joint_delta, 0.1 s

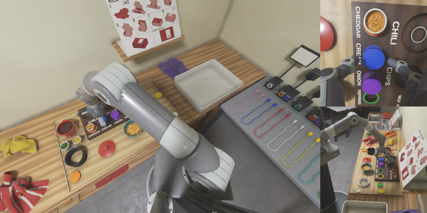R joints -58 58 1 79 -3 47 5, 379 578 93, -7 10 -99, 83 56 0, 67, tips 0 -46 176, 30 123 158, 0 44 178, -30 123 158. Torso joints 870. Base. Camera 7 160 923, 51 2 -86, 4 -100 0

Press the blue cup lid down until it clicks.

R480485484505486518514501t500499500i500500500m500500500r500502498 B500500500
